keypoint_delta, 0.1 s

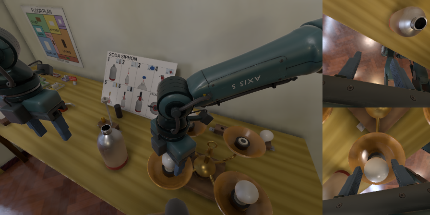R 23 357 212, 0 100 1, 56 1 -83, 62. L -274 281 242, 0 100 0, 98 0 -18, 62. Base. Camera 528, 0 63 77, 100 0 0

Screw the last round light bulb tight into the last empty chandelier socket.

R500488500 L500500500
